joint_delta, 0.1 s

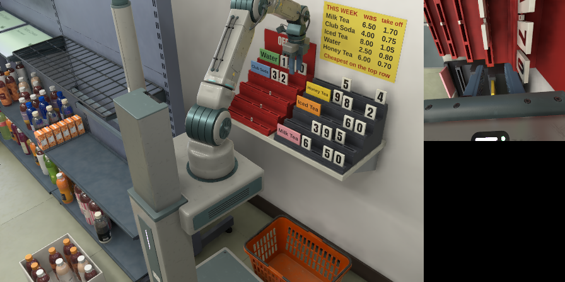R joints -21 39 -5 79 3 60 -79, 630 183 218, 1 0 -100, 100 8 1, 33. Torso joints 577. Base. Camera -551 -884 1016, 46 67 -58, 79 -61 -7

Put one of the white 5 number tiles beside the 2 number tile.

R553482499511496490448500 B500500500
